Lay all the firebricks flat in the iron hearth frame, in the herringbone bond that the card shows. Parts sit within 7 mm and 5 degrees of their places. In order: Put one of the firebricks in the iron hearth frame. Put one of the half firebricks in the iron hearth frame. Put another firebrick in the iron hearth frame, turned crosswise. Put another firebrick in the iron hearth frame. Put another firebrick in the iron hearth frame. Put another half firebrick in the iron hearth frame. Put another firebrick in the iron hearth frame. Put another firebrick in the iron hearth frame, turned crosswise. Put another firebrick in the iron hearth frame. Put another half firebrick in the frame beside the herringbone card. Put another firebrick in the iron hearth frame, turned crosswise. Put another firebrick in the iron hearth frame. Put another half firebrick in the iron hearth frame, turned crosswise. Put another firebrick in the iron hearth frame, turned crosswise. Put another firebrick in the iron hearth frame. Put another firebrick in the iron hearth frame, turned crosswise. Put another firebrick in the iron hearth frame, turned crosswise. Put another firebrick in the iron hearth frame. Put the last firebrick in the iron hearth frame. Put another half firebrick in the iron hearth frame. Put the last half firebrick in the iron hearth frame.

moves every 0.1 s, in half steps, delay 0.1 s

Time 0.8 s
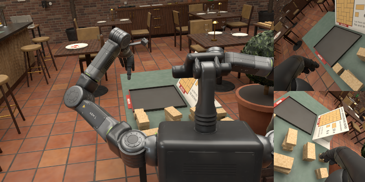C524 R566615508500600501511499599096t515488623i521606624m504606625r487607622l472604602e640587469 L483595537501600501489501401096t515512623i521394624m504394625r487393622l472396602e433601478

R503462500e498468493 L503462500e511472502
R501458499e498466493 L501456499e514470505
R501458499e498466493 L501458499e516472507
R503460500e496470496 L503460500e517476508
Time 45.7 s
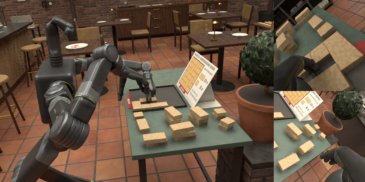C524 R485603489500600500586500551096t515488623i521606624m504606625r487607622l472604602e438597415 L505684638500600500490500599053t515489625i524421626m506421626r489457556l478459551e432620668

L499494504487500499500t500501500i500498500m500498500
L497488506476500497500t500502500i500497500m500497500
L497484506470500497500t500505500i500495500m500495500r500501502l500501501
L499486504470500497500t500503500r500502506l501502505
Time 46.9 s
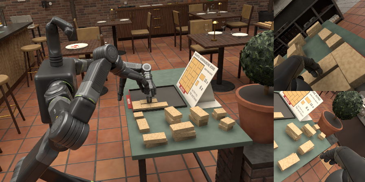C524 R485603489500600500586500551096t515488623i521606624m504606625r487607622l472604602e438597415 L506681630502598479490522597064t515494625i524414626m506414626r490459564l478461558e431624667

L500498492t500497500
L498498496r500501501
hold
Lt500496500
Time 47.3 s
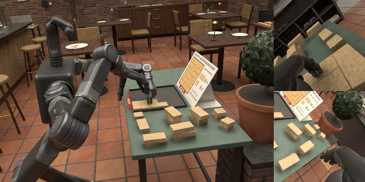C524 R485603489500600500586500551096t515488623i521606624m504606625r487607622l472604602e438597415 L506681629503598479490522597065t515494624i524414626m506414626r490460566l479460559e432624666

hold
L499494501t500502500i500494500m500494500
L497484506
L499470499t500503500
L499454480504500501500
L501446446507500501500t500502500e506468505
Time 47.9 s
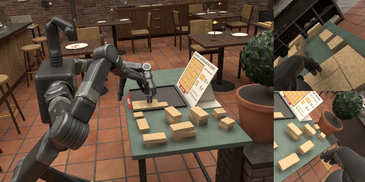C524 R486603489500600500586500551096t515488623i521606624m504606625r487607622l472604602e438597415 L506679629503598478490522597072t515496624i524409626m506409626r490460566l479460559e431623667

L501446411513500501500
L502456384516500501500
L501464370518500501500
L501474367517500502500e554470463
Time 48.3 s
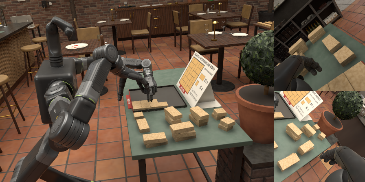C524 R485603489500600500586500551096t515488623i521606624m504606625r487607622l472604602e438597415 L506668610502599488490512599074t515497624i524408626m506408626r490460566l479460559e436616665

L504480367517500502500
L504486367516500501500
L503490368e564484437
L501492373503500500500e559486434
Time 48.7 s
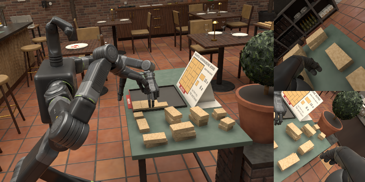C524 R486603488500600500586500551096t515488623i521606624m504606625r487607622l472604602e438597415 L507665584500600500490500600074t515497624i524408626m506408626r490460566l479460559e448611654

L503494371e557490427
L501498370e555496420
L501502370e552498412
L500504371e548500408
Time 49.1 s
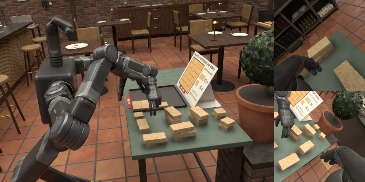C524 R486603488500600500586500551096t515488623i521606624m504606625r487607622l472604602e438597415 L508665561500600500490500599074t515497624i524408626m506408626r490460566l479460559e457610643

L501506373e542502402
L500514374e536508397
L503518380e529510393
L501526397e521514404
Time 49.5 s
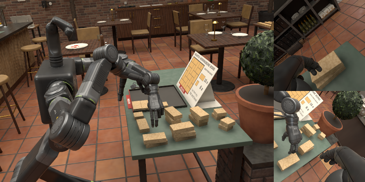C524 R486603488500600500586500551096t515488623i521606624m504606625r487607622l472604602e438597415 L508667536500600500490500600074t515497624i524408626m506408626r490460566l479460559e465610624

L499532428e510526430
L499526460500502497500e503528459
L500512486
hold
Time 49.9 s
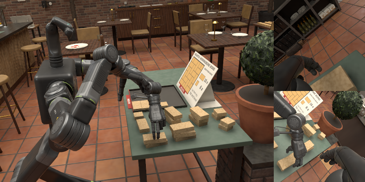C524 R486603488500600500586500552096t515488623i521606624m504606625r487607622l472604602e439597415 L508673519500600501491499600074t515497624i524408626m506408626r490460566l479460559e468615608

hold
hold
hold
hold
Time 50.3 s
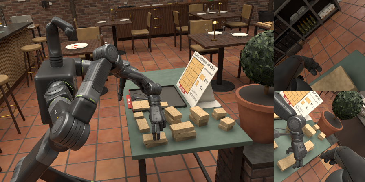C524 R486603489500600500586500551096t515488623i521606624m504606625r487607622l472604602e439597415 L509673519501600500491500600074t515497624i524408626m506408626r490460566l479460559e468615608

hold
hold
L497498503
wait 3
L496516502499500501500t500495500i500504500m500505500
L493532502t500489500i500510500m500511500
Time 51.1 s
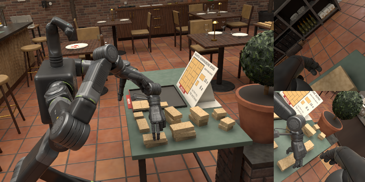C524 R486603488500600500586500551096t515488623i521606624m504606625r487607622l472604602e439597415 L508673519501600500491500600074t515497624i524409626m506408626r490460566l479460559e468616609

L493532502t500488500i500511500m500512500
L496516502t500489500i500511500m500512500
L497506503t500501500i500506500m500505500
Lt500496500i499502500m500503499
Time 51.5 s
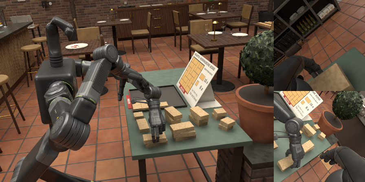C524 R486603488500600500586500551096t515488623i521606624m504606625r487607622l472604602e439597415 L508678519500600500491500600053t515488625i524420626m506420626r490460566l479460559e467619608

L497502503t501483498i499506499m500507498r500500498l500500498
Lt502471494i499511498m500512496r500500497
Lt503469493i499514497m500514496l501500497
Lt503468493i499516498m499517496r500500497
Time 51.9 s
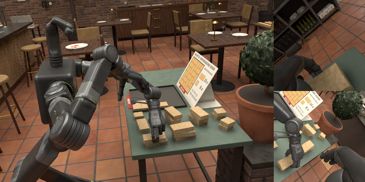C524 R486603488500600500586500551096t515488623i521606624m504606625r487607622l472604602e439597415 L508679519500600500491500600051t515486624i524420625m507420625r490460564l478460557e467619609

L499494501r500500497l501499498
L496482510i498516498l500500498
L495464526r500500497l500500498
L491448557
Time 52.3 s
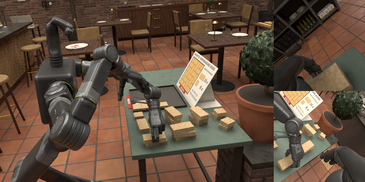C524 R486603488500600500586500551096t515488623i521606624m504606625r487607622l472604602e439597415 L507678520500600500491500600051t515487625i524421626m506421625r490460561l479460555e467619609

L485444595r500499497l500499498
L480452624
L479464637
L479474639t502469493r500499498l500499498e453492609
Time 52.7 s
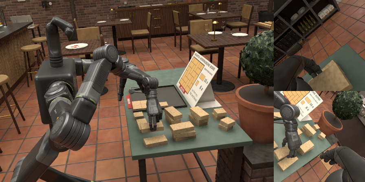C524 R486603489500600500586500552096t515488623i521606624m504606625r487607622l472604602e439597415 L505668539500600500491500600051t515487625i523421626m506421625r490459558l478459552e462614632

L479480639e443490608
L479484639501498501500e438492598
L479488639t501468493r500498499e434496591
L479492639e428498583
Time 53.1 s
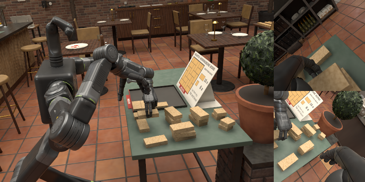C524 R486603489500600500586500551096t515488623i521606624m504606625r487607622l472604602e438597415 L502665563500600500490500600051t515487625i523421626m506421625r490458556l478458551e453613648

L479494642499500501500e425500578
L478498644e422500569
L478500641e424500561
L478502641e428498551
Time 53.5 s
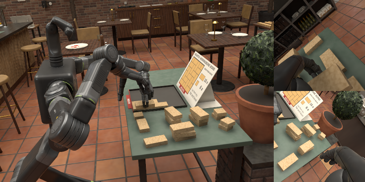C524 R486603489500600500586500551096t515488623i521606624m504606625r487607622l472604602e438597415 L497665595500600499490501599051t514487625i523421626m506421625r490457556l478458551e435613667

L479504639e433500542
L481506638e437498535
L479512639e443500529
L479518637e453500521
